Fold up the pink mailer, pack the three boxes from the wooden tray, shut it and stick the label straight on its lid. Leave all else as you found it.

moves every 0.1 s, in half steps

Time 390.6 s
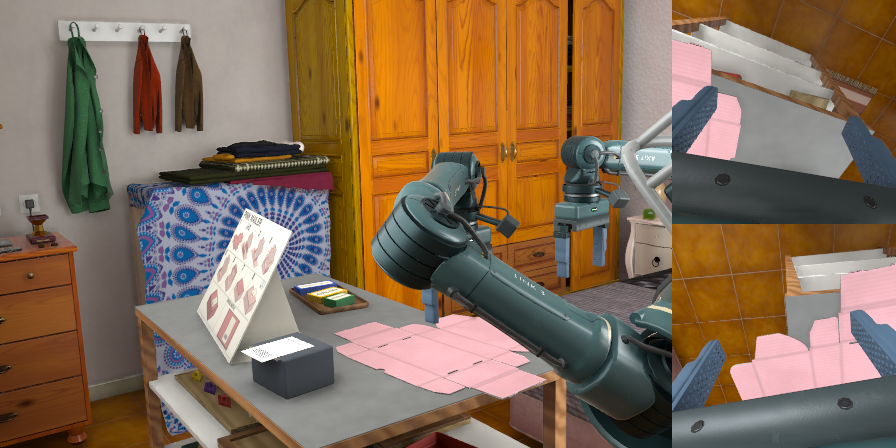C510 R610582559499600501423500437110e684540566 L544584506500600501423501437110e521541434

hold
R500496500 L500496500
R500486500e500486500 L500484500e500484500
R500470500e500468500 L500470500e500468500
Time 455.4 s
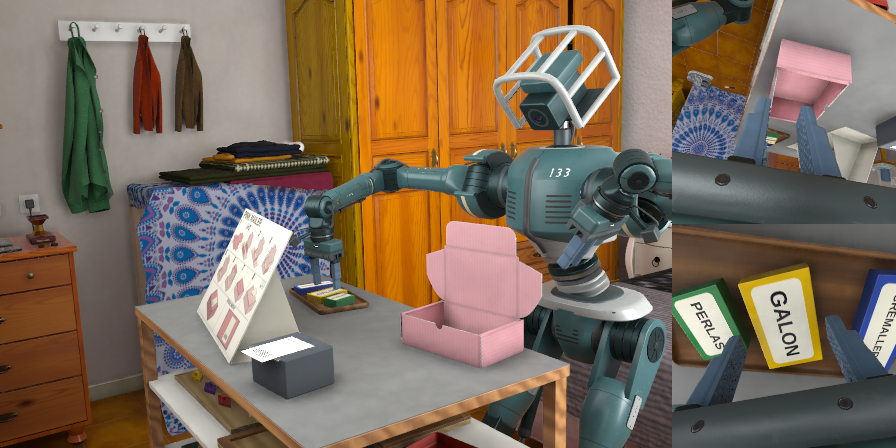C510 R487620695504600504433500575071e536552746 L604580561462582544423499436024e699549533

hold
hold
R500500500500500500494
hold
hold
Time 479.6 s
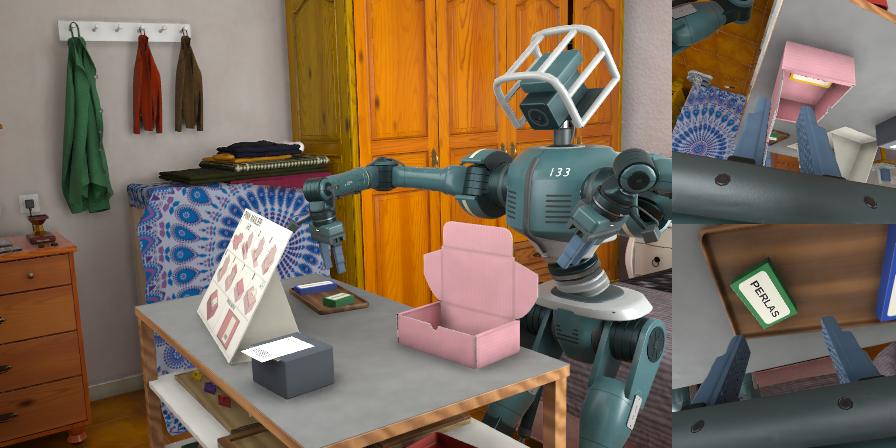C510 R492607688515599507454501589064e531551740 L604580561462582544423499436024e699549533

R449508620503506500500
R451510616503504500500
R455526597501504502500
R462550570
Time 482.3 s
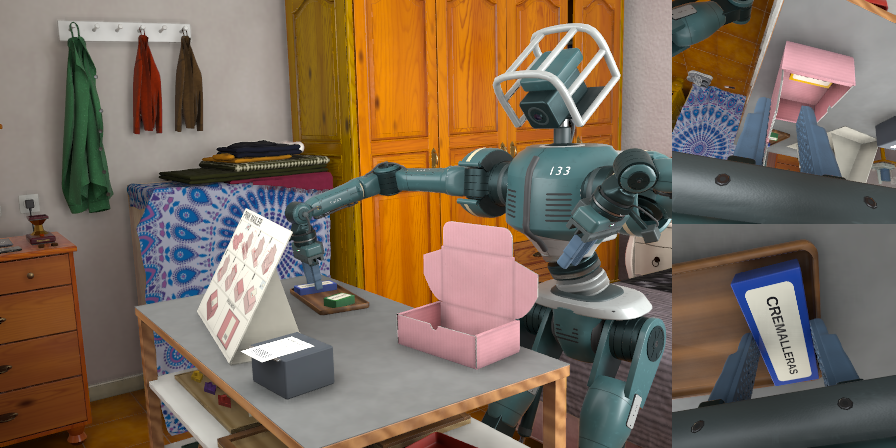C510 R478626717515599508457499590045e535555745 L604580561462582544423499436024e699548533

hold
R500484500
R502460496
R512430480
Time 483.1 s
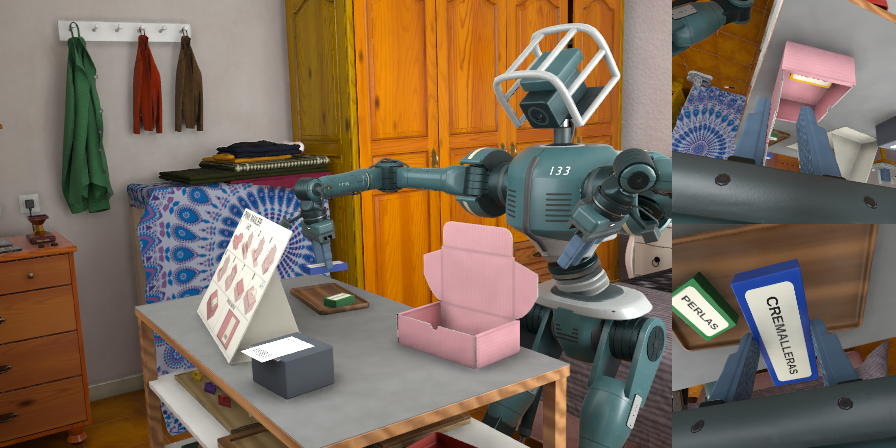C510 R488607698514599508454499589045e536553746 L604580561462582544423499436024e699548533

R550492381499494498500e467482460
R550494381500494500500e463482452
R550494381500494497500e459480441
R550494381499492498500
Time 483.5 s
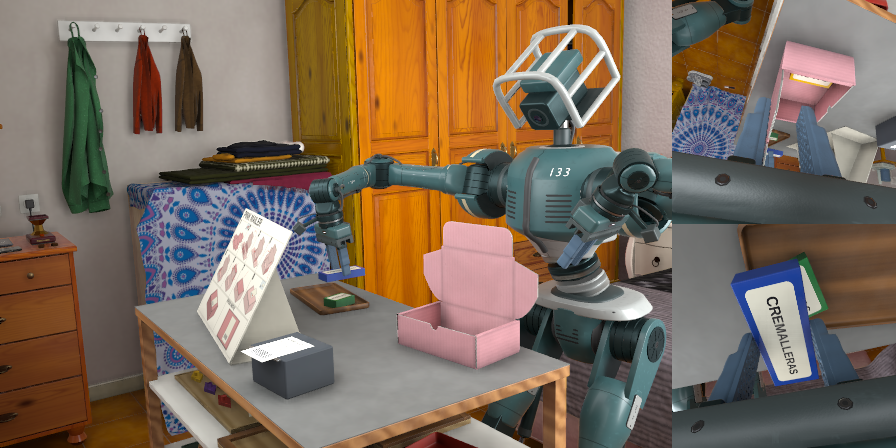C510 R498606672514599509450499587045e528548735 L604580561462582544423499436024e698549533

R550494381500492500500
R551496380499494498500
R550496381499494498500
R551494383498492501500e472480404
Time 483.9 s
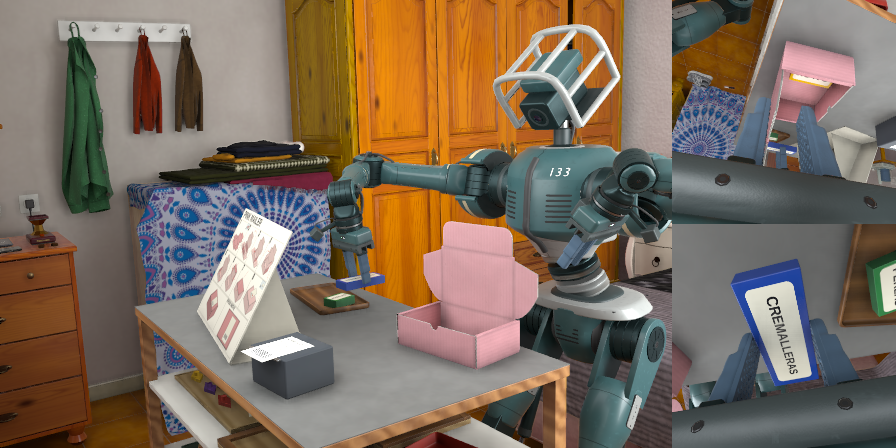C510 R510605645514599510445499584045e519545716 L604580561462582544423499436024e698549533

R554494383498492501500e479480396
R563496388499492498500e486488395
R574502395499492498500e494490399
R579504398498492501500
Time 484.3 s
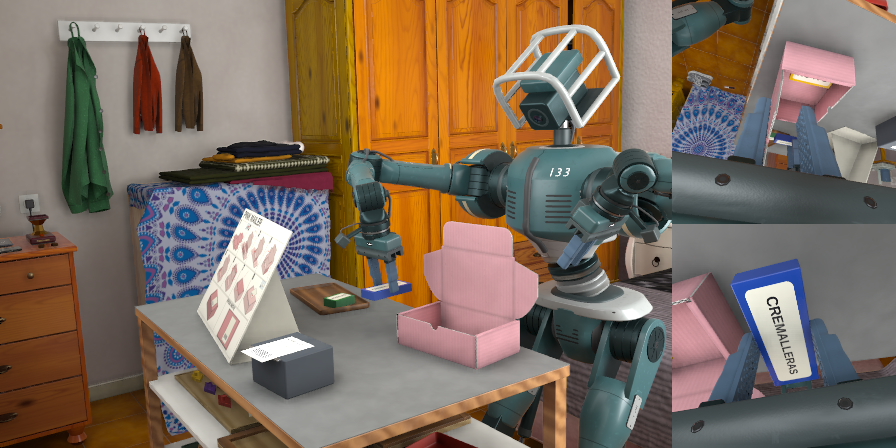C510 R525605621513599510440500580045e516542693 L604580561462582544423499436024e698549533

R580504403498492501500
R583506418499494498500
R583508437
R565508459
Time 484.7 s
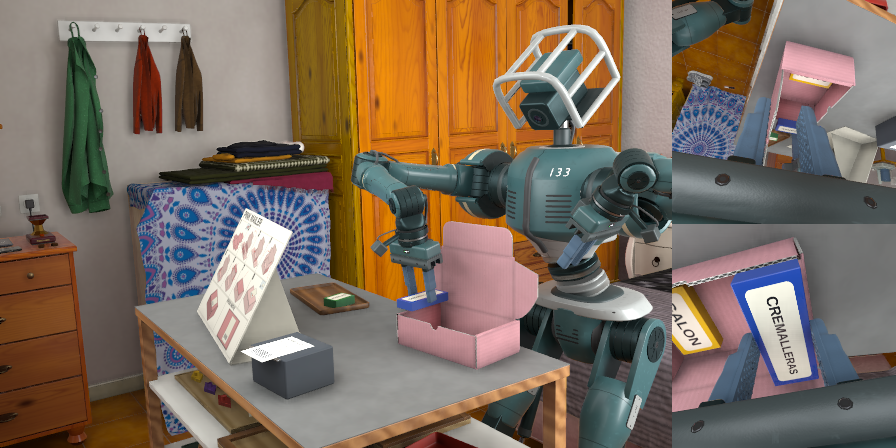C510 R543606604513599511437500578045e518542673 L604580561462582544423499436024e698549533

R545506479
R522504492
R506502498500498500500
hold
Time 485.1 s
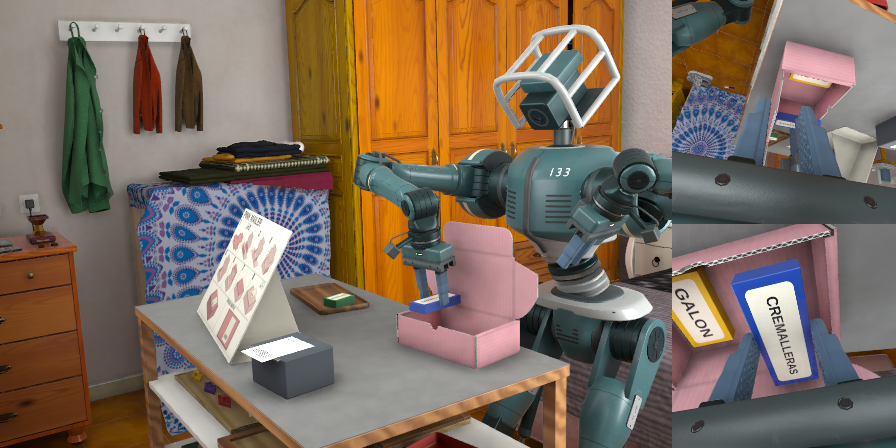C510 R547607603513599511437500577045e520542668 L604580561462582544423499436024e698549533

hold
R504512505
R505528506
R504548505
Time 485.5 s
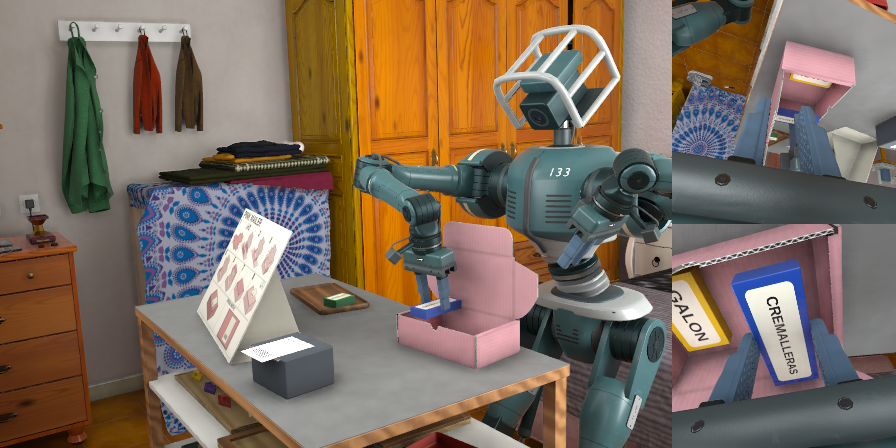C510 R548611603513599511437500577045e519543668 L604580561462582544423499436024e698549533

R501562502
R503566500
R500558500
R500540500
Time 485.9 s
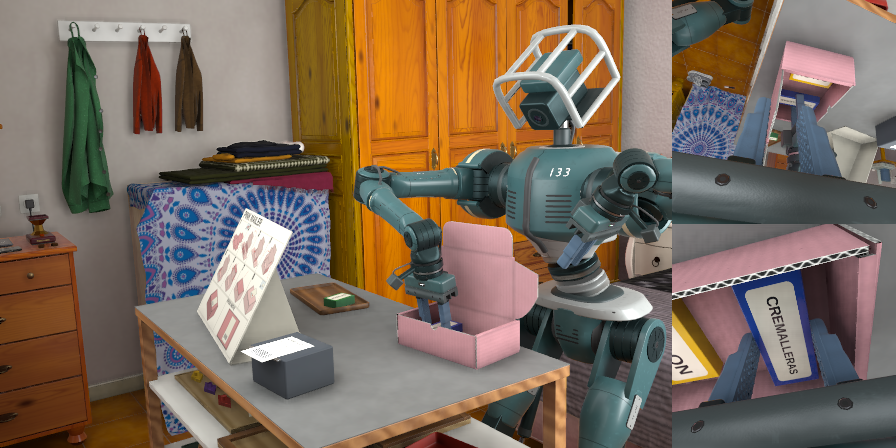C510 R548625603513599511436500577045e519550667 L604580561462582544423499436024e698549533

R500522500
R500510500
hold
hold
R498504501500500500507
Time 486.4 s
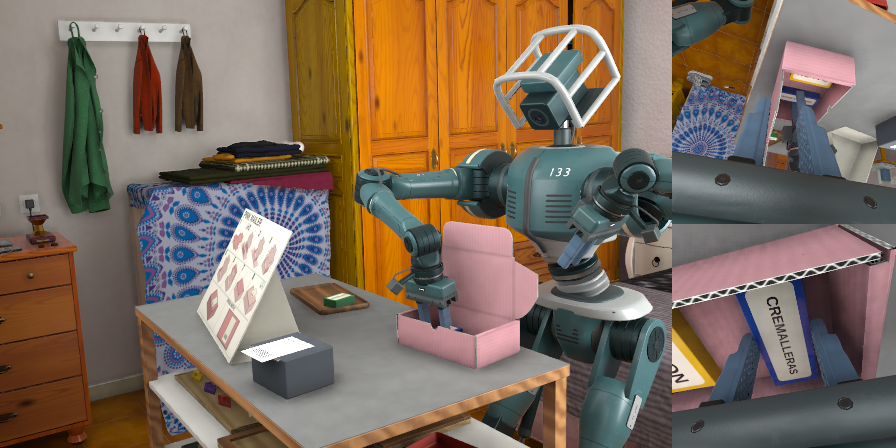C510 R548626603513599511436500577045e519552666 L604580561462582544423499436024e698549533

hold
hold
hold
R500496497
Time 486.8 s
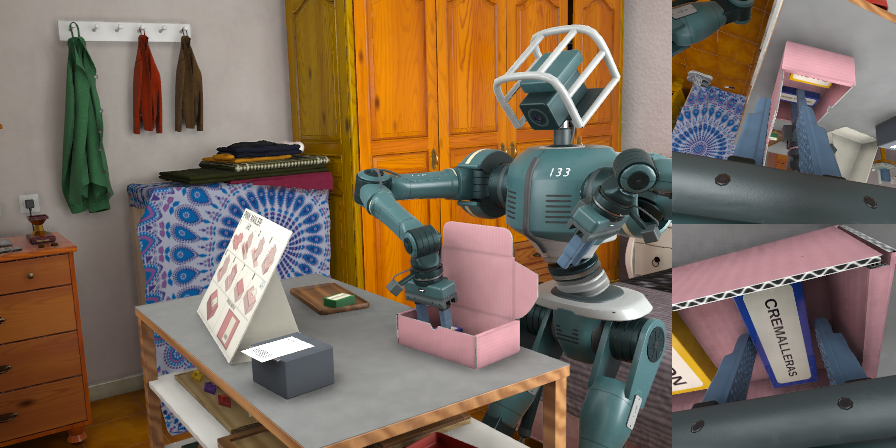C510 R548627604513599511436500577052e519552666 L604580561462582544423499436024e698549533

R501480494
R498460491
R490430485
R477406485500496500500e504450505
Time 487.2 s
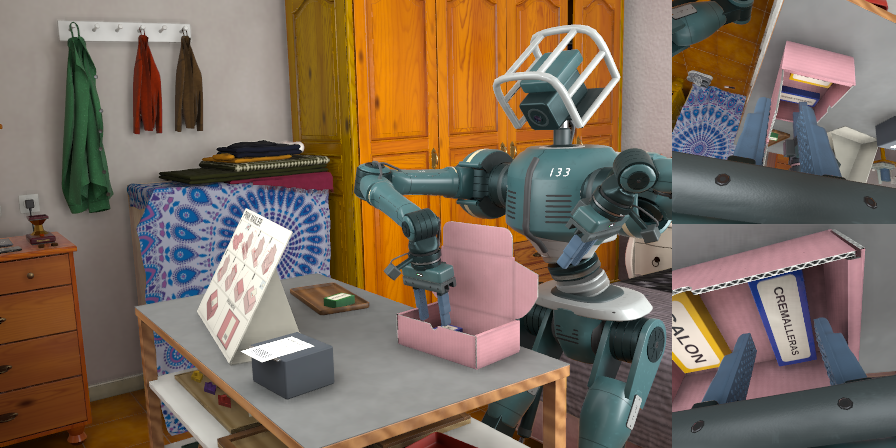C510 R546615601513599511436500577052e520548666 L604580561462582544423499436024e698549533

R455414514497478500500e496454532
R431438552493458501500
R417470584490442500500
R412492601489434499500
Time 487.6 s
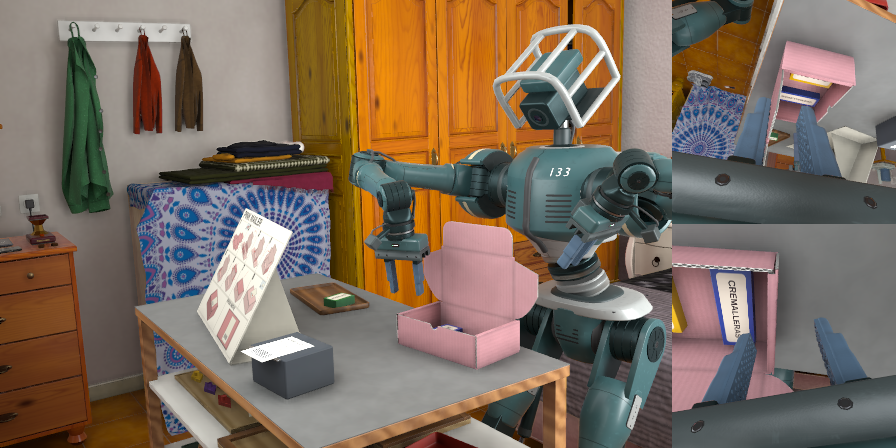C510 R531604614509599509414503551052e517541680 L604580561462582544423499436024e699549533

R413502605489432499500
R416506608490430500500
R424508615488428502500e514514623
R436510620488426502500e526514626
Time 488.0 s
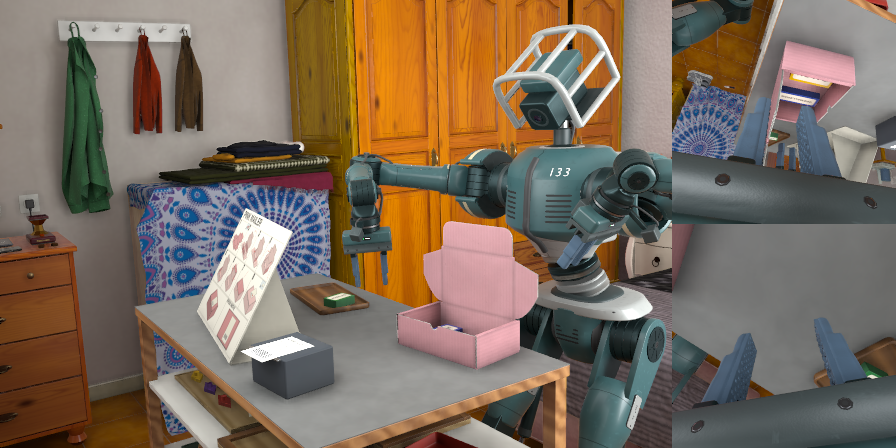C510 R513605639505600503400505499052e517545708 L604580561462582544423499436024e699549533

R444510624488422502500e539520629
R448510626487422500500
R450512627487422500500
R450518622490428500500
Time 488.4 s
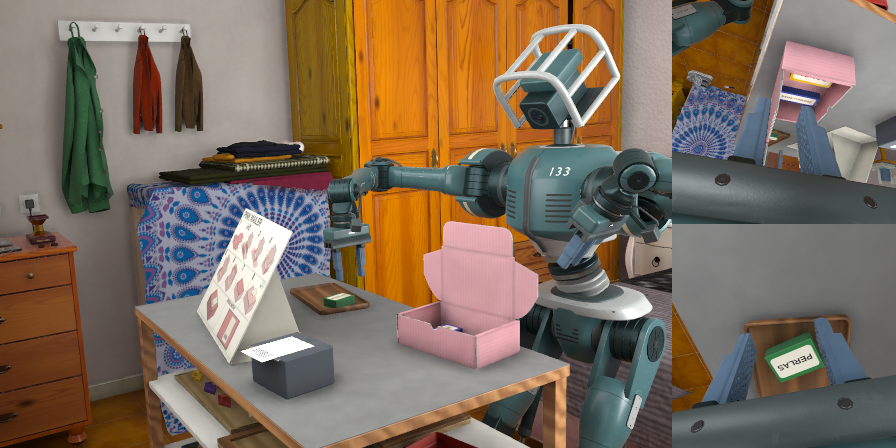C510 R502607667504600496417501444052e528550735 L604580561462582544423499436024e699549533

R457540595493448501500
R464558566496470501500
R475556539
R484542521
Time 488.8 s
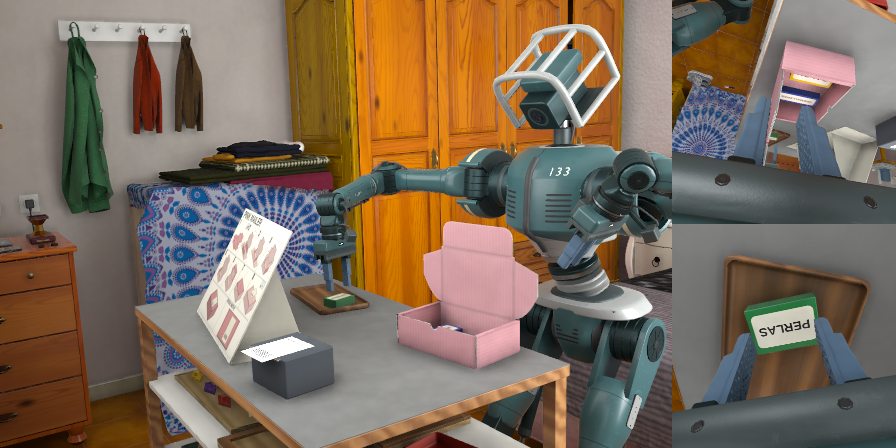C510 R495618680505600495430499429052e534554744 L604580561462582544423499436024e699549533

R492522509501500502500
hold
hold
hold
hold
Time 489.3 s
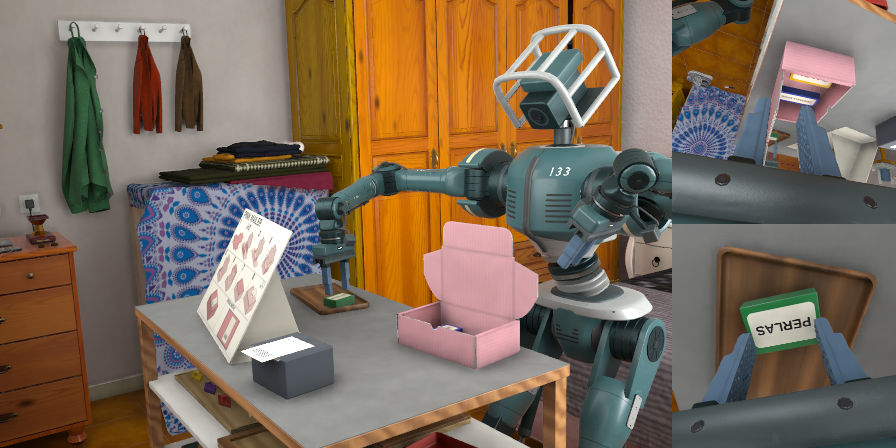C510 R494620681504600495429499429052e534555744 L604580561462582544423499436024e699549533

R500500500500500500524
hold
hold
hold
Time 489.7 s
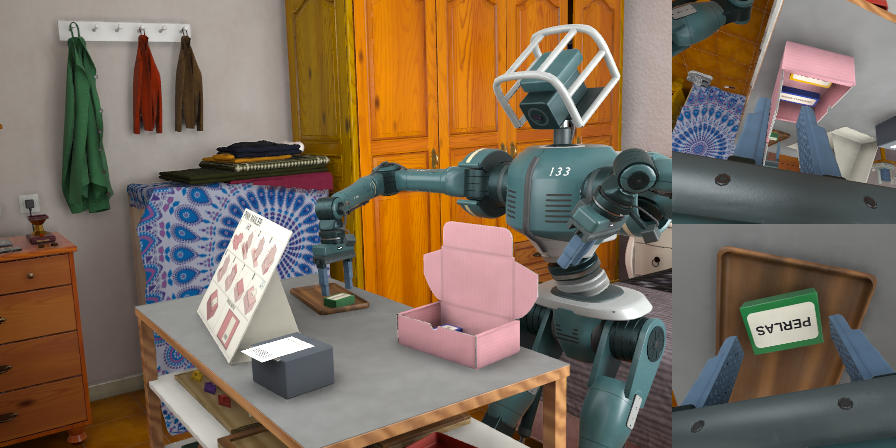C510 R494620681504600495430499429076e534555744 L604580561462582544423499436024e699549533

hold
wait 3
R502506499
R502518499
R502526496500502500500
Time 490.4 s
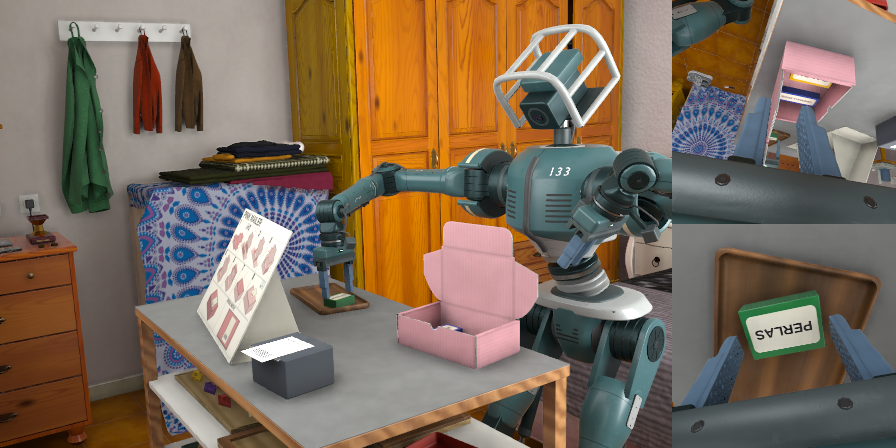C510 R494623680504600495429499429076e534555744 L604580561462582544423499436024e699549533

R502530496
R502522496500502500500
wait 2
R500500500
hold
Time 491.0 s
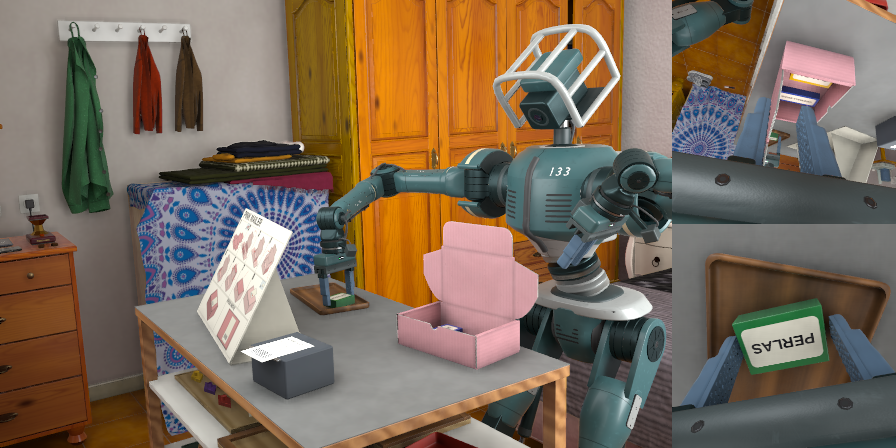C510 R495626680504600495428499430076e533555743 L604580561462582544423499436024e699549533

R500500500500500500497
R500500500500500500496
hold
R500500500500500500497
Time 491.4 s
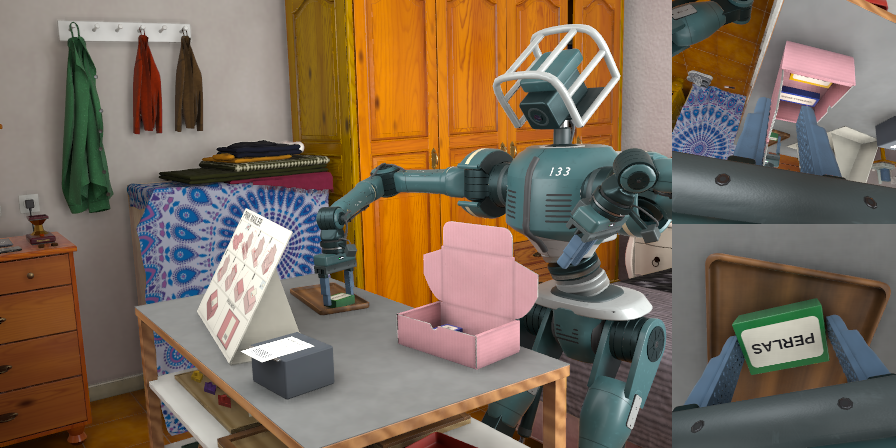C510 R495626680504600495428499430069e533555743 L604580561462582544423499436024e699549533

hold
R500500500500500500497
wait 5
R500500500500500500497
R500500500500500500496
R500500500500500500508
hold
hold
hold
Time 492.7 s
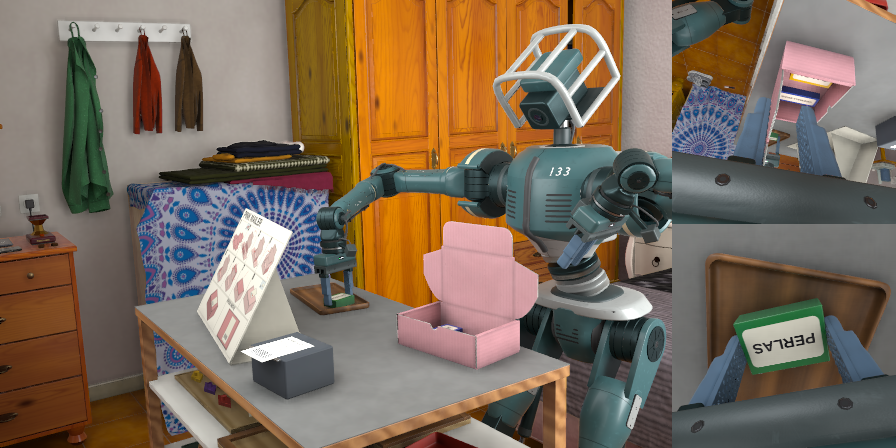C510 R495626680504600495428499430067e533555743 L604580561462582544423499436024e699549533

R500482500
R500460497
R513430481
R528412461
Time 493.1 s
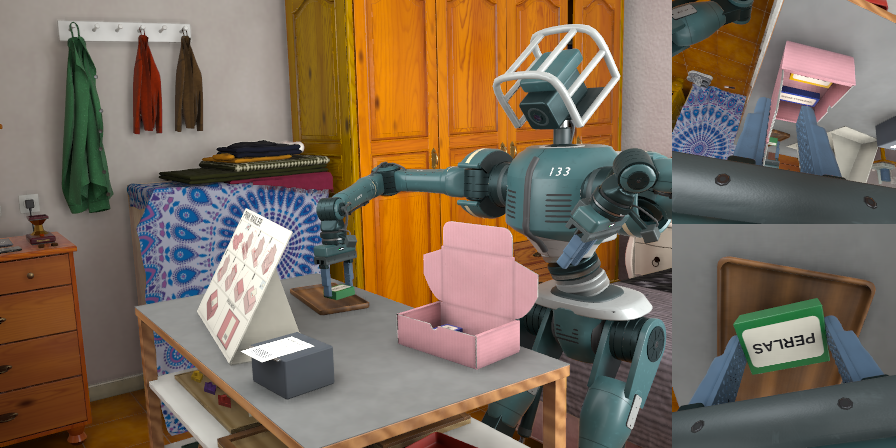C510 R496618678504600495428499430067e534554744 L604580561462582544423499436024e699549533

R538428430500502500500e476478468
R545458401e458474443
R547478384502502499500
R548486380499504498500
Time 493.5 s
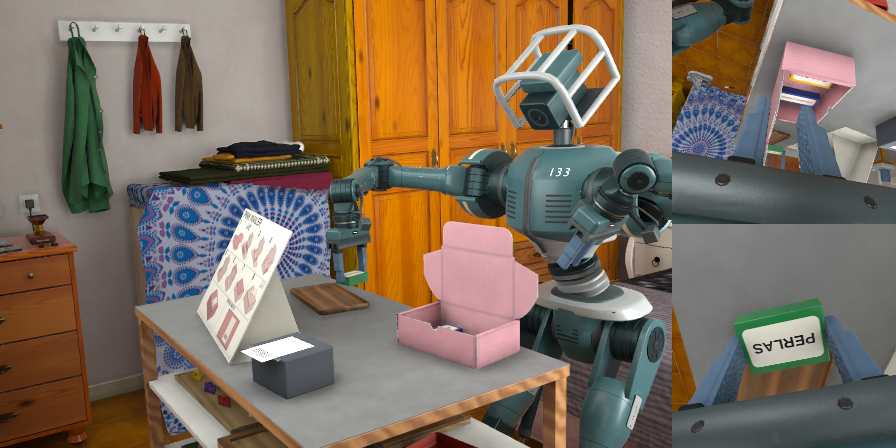C510 R505607658504600495428500431067e526550732 L604580561462582544423499436024e699549533

R550488381499504498500
R552490381499504498500
R559494386e470480398
R569498391498504501500
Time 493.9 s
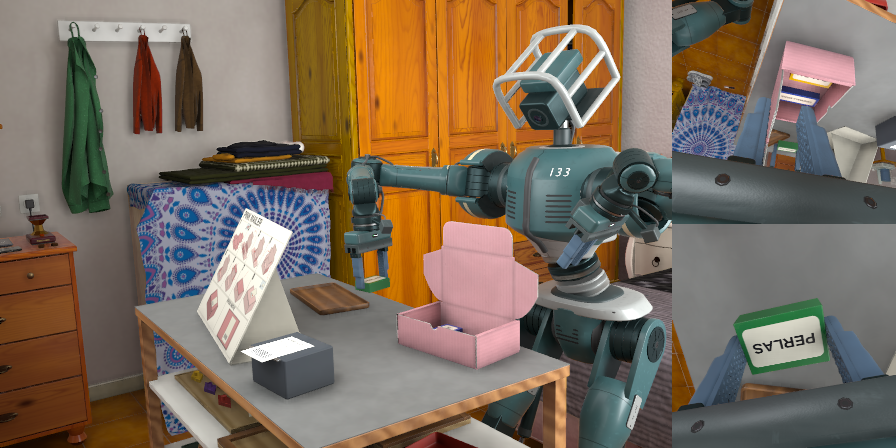C510 R517605632505600495426500433067e517546710 L604580561462582544423499436024e698549533

R575500396498504501500
R581504400500504500500
R582502401499504498500
R580502403e512492392
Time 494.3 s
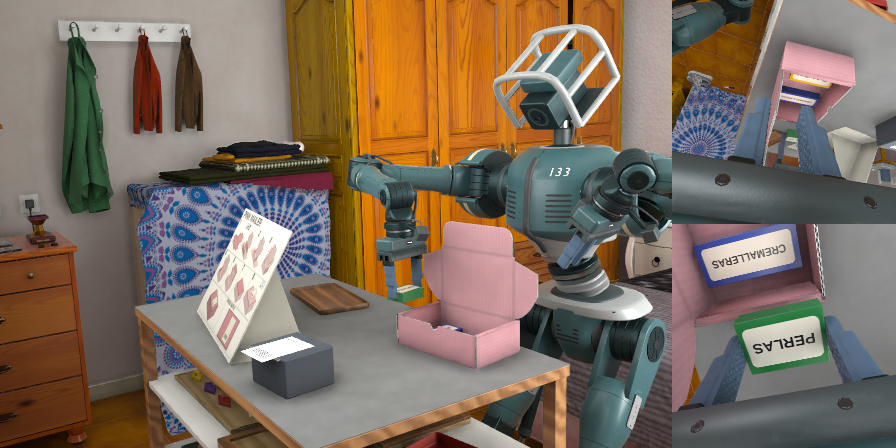C510 R535605609504600495423500436067e516544685 L604580561462582544423499436024e698549533

R581508413498502501500
R578512428498502501500
R560512450
R539508468
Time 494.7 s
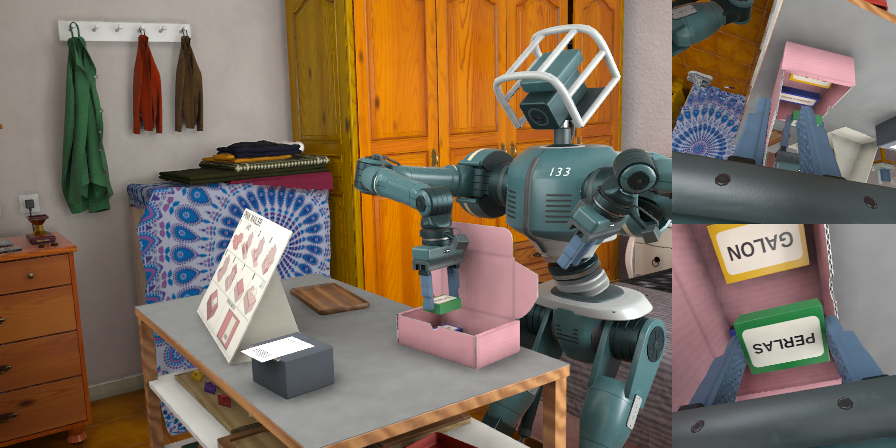C510 R551607593504600494423499437067e520544666 L604580561462582544423499436024e698549533

R519504485
hold
hold
hold
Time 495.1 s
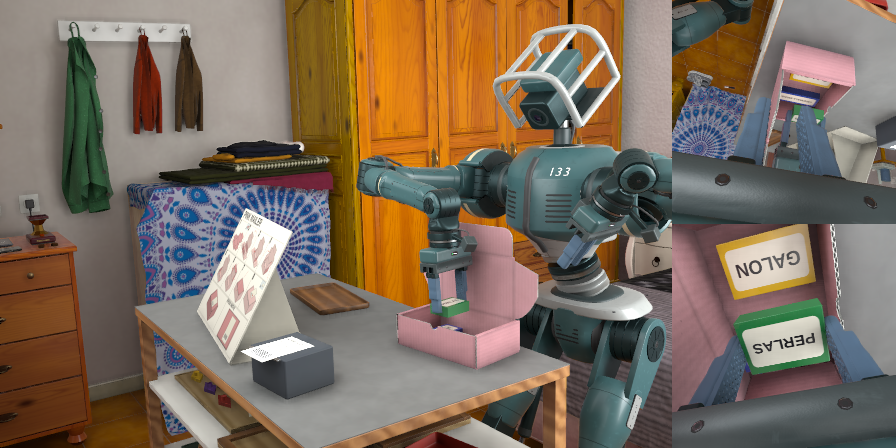C510 R553608591504600494423499437067e521545663 L604580561462582544423499436024e699549533

R503512503 L490496513508500506500
R505528503 L477490529517500514500
R503548503 L460486549529500525500
R501562502 L448480566539502535500
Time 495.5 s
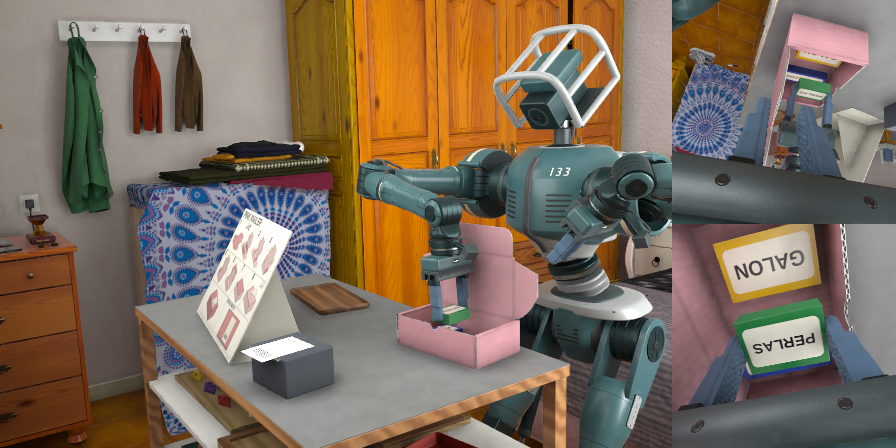C510 R554614592504600494423499437067e521548663 L599578567454571553423499436024e698550533

R500564500 L442478574545502538500
R500556500 L442478574541500537500
R500540500 L448484566529500525500
R498524501 L453492557514500514500
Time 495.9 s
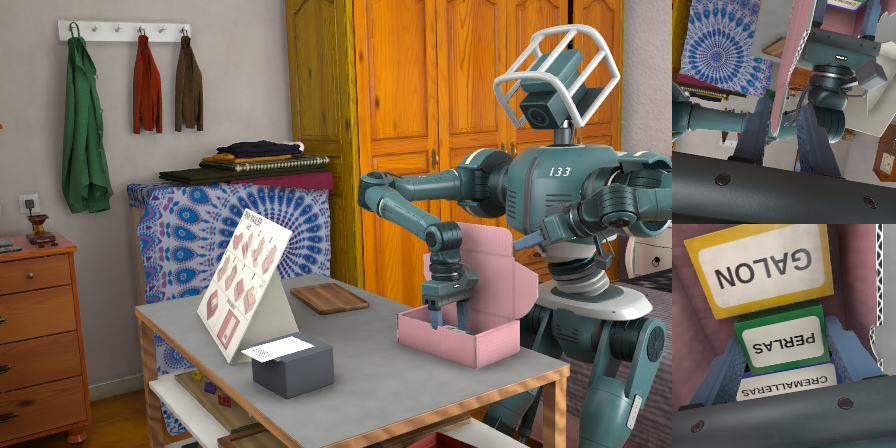C510 R554626592504600494423499437067e521554662 L586574583441541570423498436024e693548530

R500510500 L463496546e448466484
L474498534501500502500e457472489
L486500517
hold
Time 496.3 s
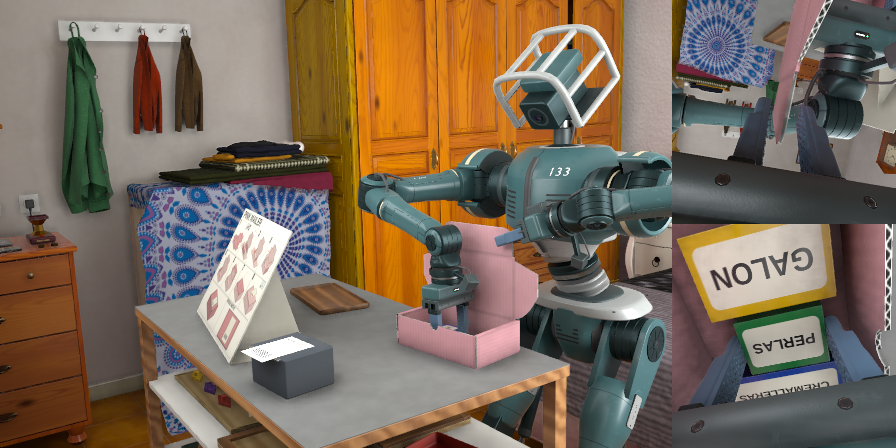C510 R554627592504600494423499437067e521555661 L580573590440538571423497436024e684543527

L500500500
hold
R500500500500500500510 L500500500500500500476
R500500500500500500507
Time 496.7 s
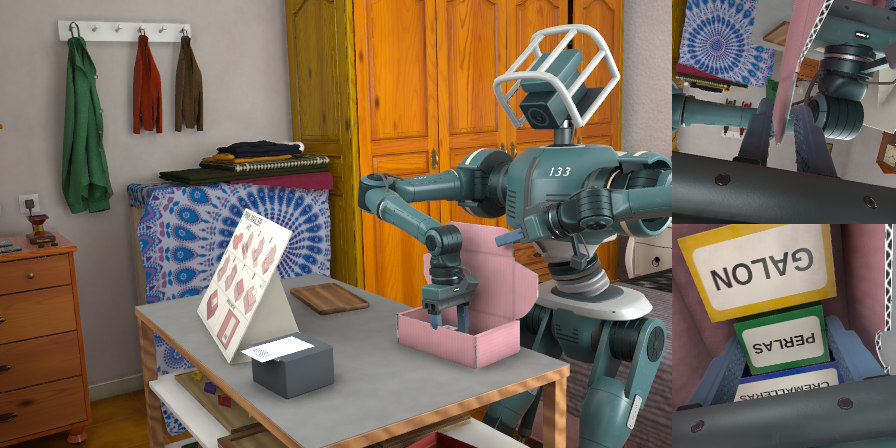C510 R554627592504600494423499437073e521555661 L580574590440538571423497436016e684543527

hold
hold
hold
hold
R500498500
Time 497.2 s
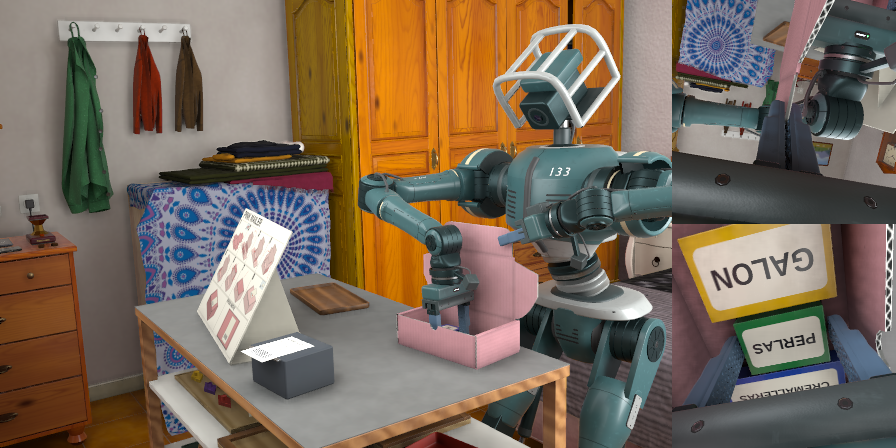C510 R554627592504600494423499437074e521555661 L580574590440538571423497436002e684543527

R499482498
R496460495500504500500
R493428488502526499500e503458497
R486406486503550500500e506442498
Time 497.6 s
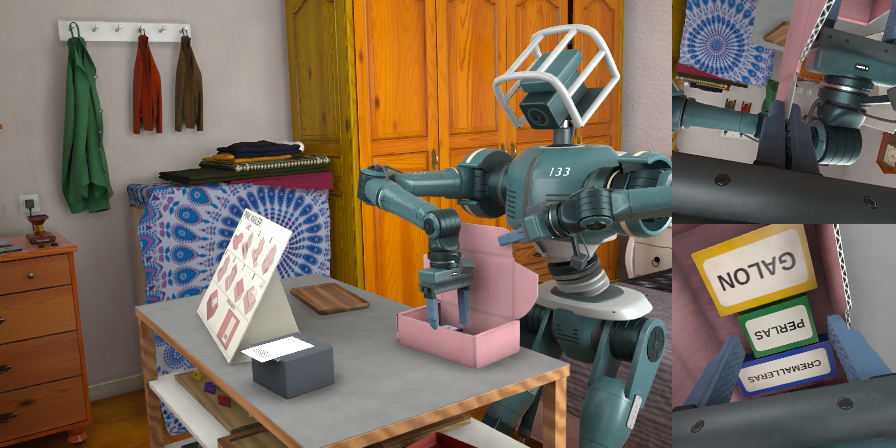C510 R553615590503600494415500448074e521550662 L580574590440538571423497436002e684543527

R476404502504576499500e501442514
R468418527504598499500
R459434544506606501500
R456444554507606499500
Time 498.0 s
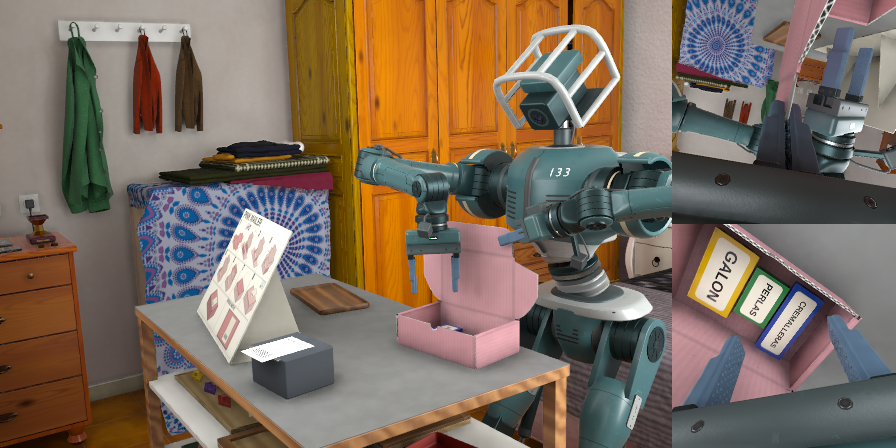C510 R545598597500600496402501518074e521538668 L580574590440538571423497436002e684544527

R455448558506608498500
R459450560506608498500e497460562
R476458562505608496500
R491466562502606496500
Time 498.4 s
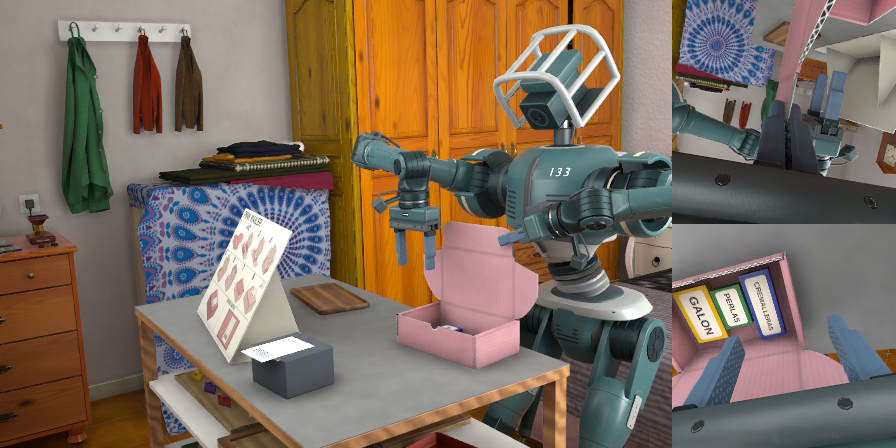C510 R538588610501600498446502584074e519530682 L580574590440538571423497436002e684543527

R504476561502606496500
R516484560501608494500
R519486557499608493500
R519486557499606493500e512482565
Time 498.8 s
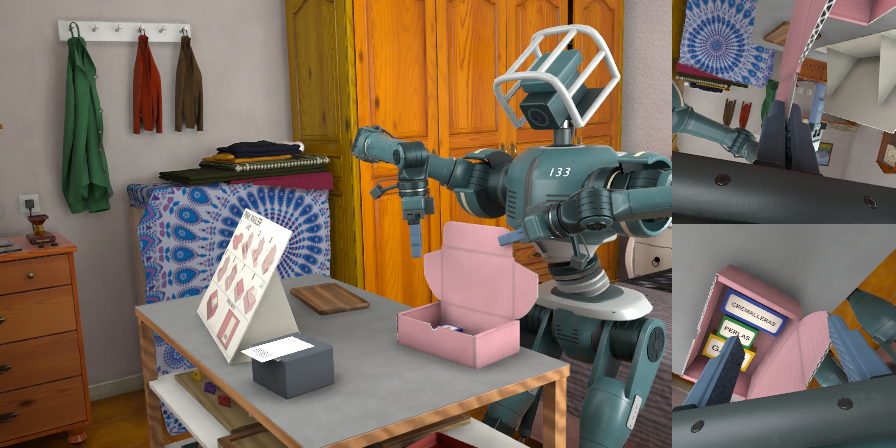C510 R541584623503600495525504597074e520527697 L580574590440538571423497436002e684543527

R516486554499598493500e515482563
R515488547499586493500e515488555
R511492535499562496500
R508494522500538497500
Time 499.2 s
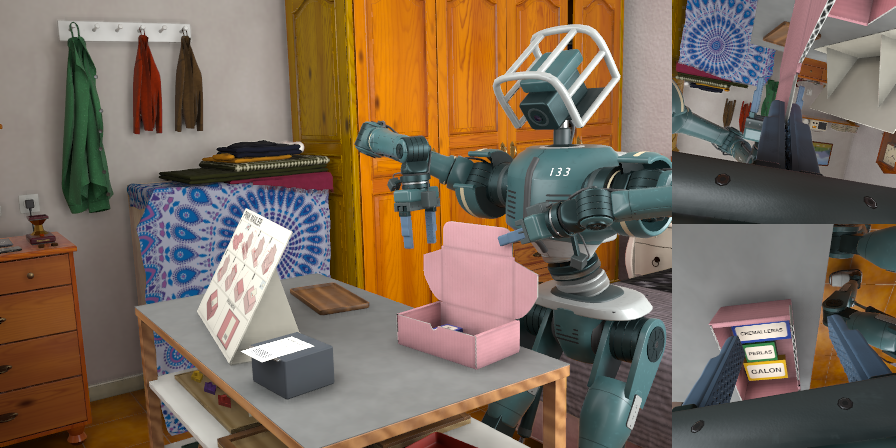C510 R544582633504600491573503569074e523524709 L580574590440538571423497436002e684543527

R503496510502518499500
R500500503
hold
hold
